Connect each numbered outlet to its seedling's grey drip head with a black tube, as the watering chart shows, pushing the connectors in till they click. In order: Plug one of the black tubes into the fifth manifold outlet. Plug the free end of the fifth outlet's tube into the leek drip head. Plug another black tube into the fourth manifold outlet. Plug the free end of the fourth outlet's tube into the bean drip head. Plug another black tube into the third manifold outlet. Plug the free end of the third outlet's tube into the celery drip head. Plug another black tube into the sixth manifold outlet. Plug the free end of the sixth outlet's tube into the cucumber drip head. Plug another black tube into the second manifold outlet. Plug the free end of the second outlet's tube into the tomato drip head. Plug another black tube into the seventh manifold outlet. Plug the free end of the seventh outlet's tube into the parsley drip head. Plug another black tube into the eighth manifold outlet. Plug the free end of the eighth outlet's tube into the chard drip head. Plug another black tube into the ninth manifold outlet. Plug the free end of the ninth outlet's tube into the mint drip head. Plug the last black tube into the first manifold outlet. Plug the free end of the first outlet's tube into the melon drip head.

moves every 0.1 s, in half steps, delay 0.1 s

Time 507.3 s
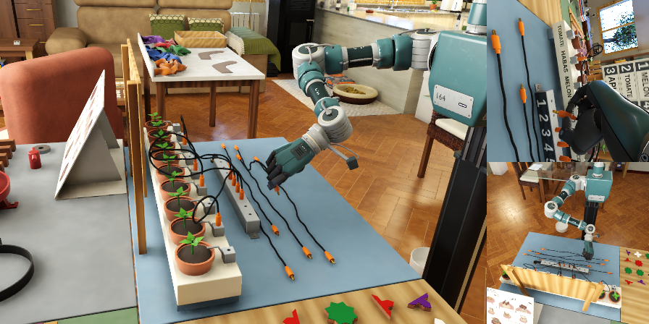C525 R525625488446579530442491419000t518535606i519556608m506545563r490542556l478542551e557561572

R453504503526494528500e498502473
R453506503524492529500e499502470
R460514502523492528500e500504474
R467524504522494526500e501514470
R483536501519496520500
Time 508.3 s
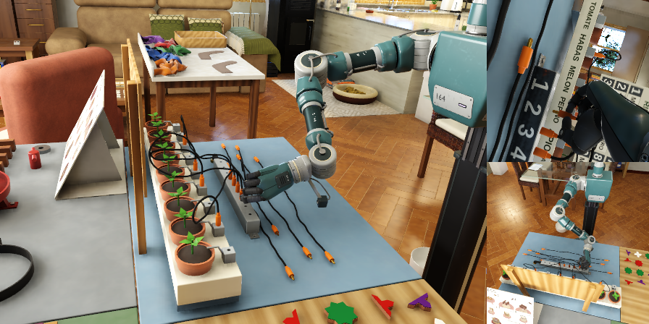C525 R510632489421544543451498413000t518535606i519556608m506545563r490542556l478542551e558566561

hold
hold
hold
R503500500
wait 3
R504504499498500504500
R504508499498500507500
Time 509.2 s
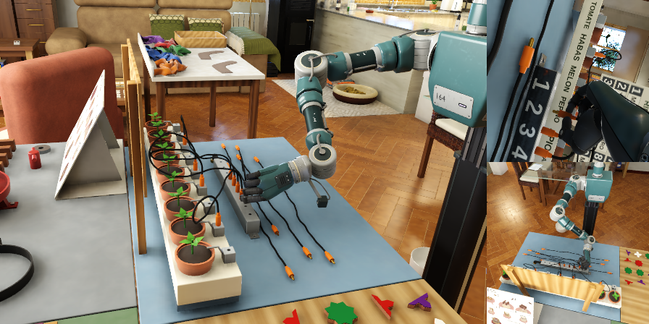C525 R510633490421544543451498413000t518535606i519556608m506545563r490542556l478542551e558567561

R504512499
R503512500500500503500
R502510499
R502506499
Rt501510495r500501500
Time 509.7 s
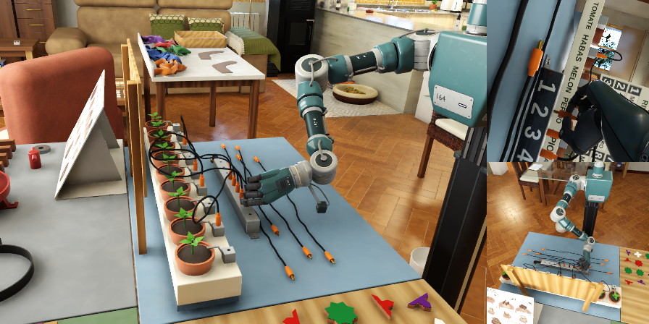C525 R510635490420542542452495413000t518535606i519556608m506545563r490542556l478542551e559569560

R503504500t502512494i502489494
Rt502514492i502487492
Rt502515491i500485490
Rt503517490i498482487
Rt504518489i502481486
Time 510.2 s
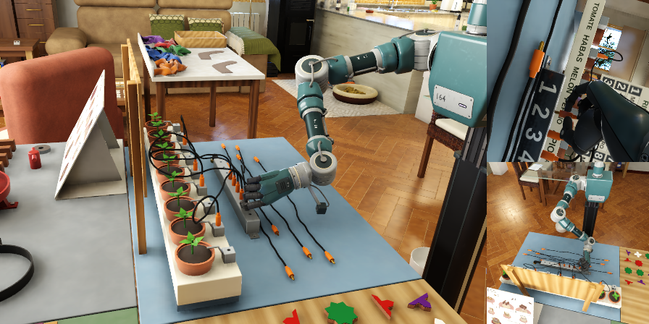C525 R510636490420542542452495413000t516536606i520557609m506545563r490543556l478542551e559569560

Rt504514492i502485490r500501499
Rt503510495i502489493m500501499l500500499
R502502499t503508496i501490494
R503506500t503511494i502488492
R504510505500498500500t504513493i503487492l500500501
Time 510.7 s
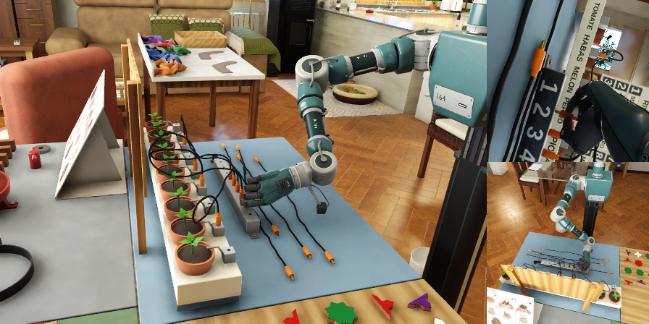C525 R510636490420542542452495413000t517536606i518556608m506546562r490544555l478542550e559570561

R505514506500494500500t504515491i503485490m500499501
R504516505500488500500t504517491i504484489l501500501
R504516505500482500500t504518489i504482487e498494520
R505516506500478500500e498490523
R505516506502478499500
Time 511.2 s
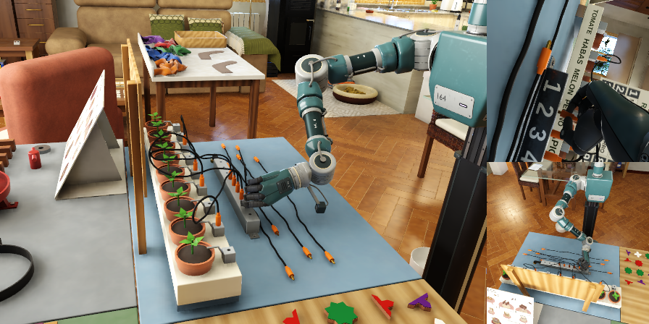C525 R510637490415541533461494408000t516536605i518557608m506545563r490544555l478542551e559568565

R505516506502480499500t505518490
R505518506502482499500
hold
R505516506503496497500
hold
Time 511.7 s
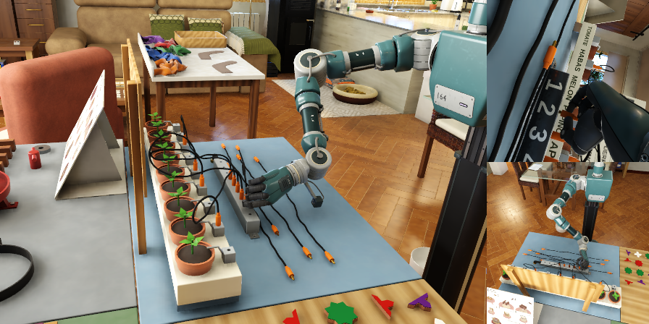C525 R510637490411541521474493404000t516537605i518557608m506545563r490544555l478542551e558566569

hold
R504518505502506499500
R504518505502510499500
R504520505502514499500
R504520505502514499500t504517490
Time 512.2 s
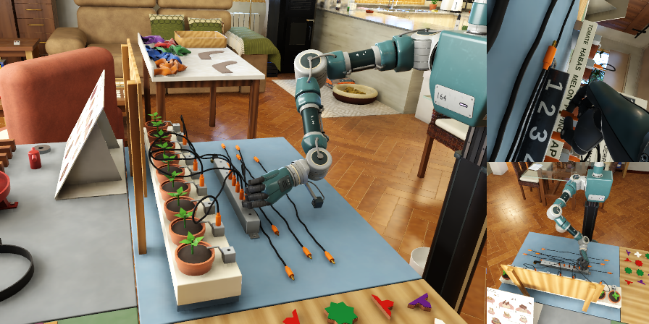C525 R510637490413542525469493405000t516537605i518557608m506545563r490544555l478542551e559568567

R504520505503514497500
R504520505504512499500
hold
hold
hold
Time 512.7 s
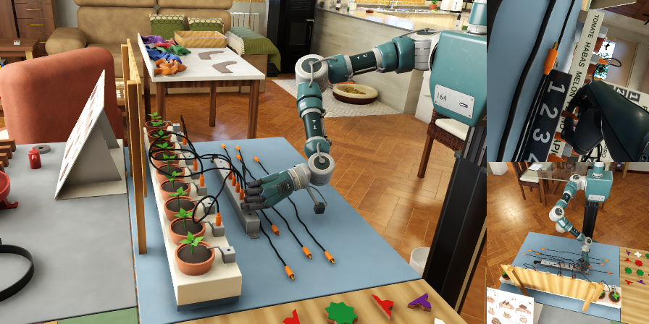C525 R510639490415541533461494408000t515537605i518557608m506545563r490544555l478542551e559570564

hold
R503506503500500500500t502509495i502490494
R503500500t500500499i500499500
R503498500t500499500i500501500
R504496499t500498500i500501500
R522486492t500498500i500502499e498492494
R538468484500502500500t500497501i500502500e495484488
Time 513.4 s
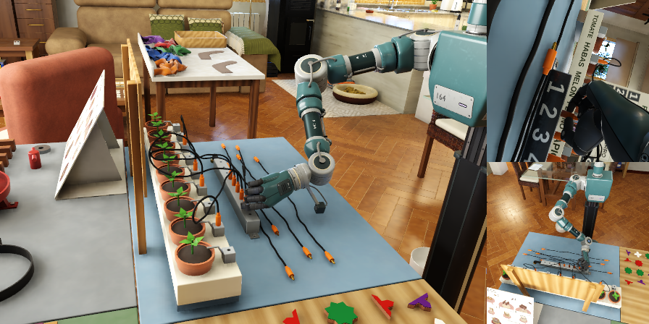C525 R511638490416542534461494408002t515535605i518559608m506545563r490544555l478542551e559569564

R543438480499506498500t501495501i499506500m500499504r500498504l500499503e494474492
R537412482496510498500i499505500m500499506r500499504e492462494
R530400489495514494500t502497501m500500507r500498506l501498506e492454496
R522396495494518492500m500500506r500500504l500499503e492448499
R514402520494520492500m500500505r500500503l500500503
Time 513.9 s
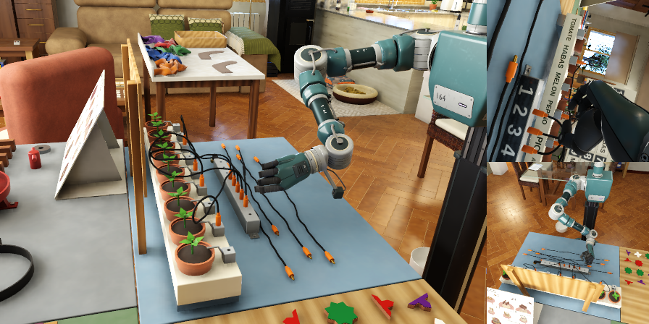C525 R520618486420546539453493412010t517530606i517565608m506544569r490542561l478540556e557558563

R508414548492522491500m500500502r500500502l500500502
R500444575492522491500m500500502r500500502
R492474594494522492500e506480573
R489496603495520494500r500499501l501500501
R487502604495518494500m500500501r500499501
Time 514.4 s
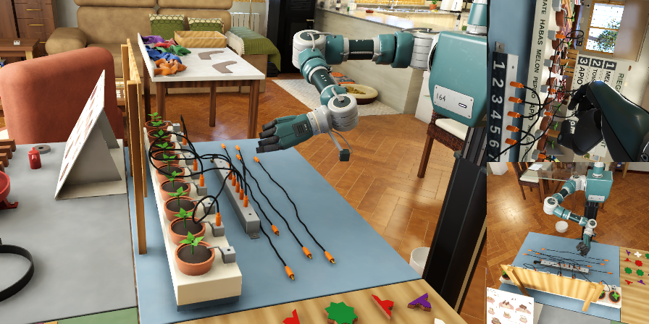C525 R520603505432554550437491423010t517529607i517565608m506544573r490542564l478540558e558551580

R487506604495516494500e524500589
R487504604495516494500r500499501l500499501e528492588
R487504604495516494500e534494586
R487506604495516494500e540496586
R487510604495516494500e543496581
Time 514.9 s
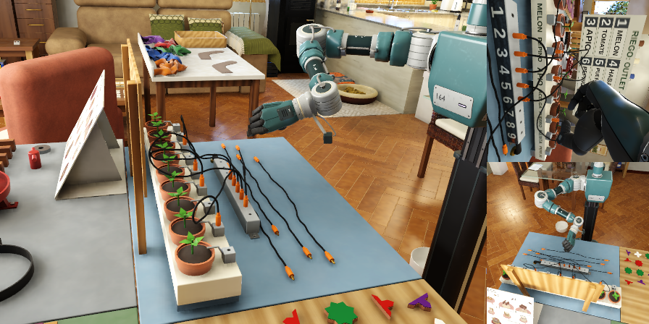C525 R516605533444561556426492434010t517529607i517565608m506543574r490540566l478539560e566550604

R489518603495516494500e545498574
R487522601493518495500
R486528600493518495500
R488536598495516494500
R488540595495516494500
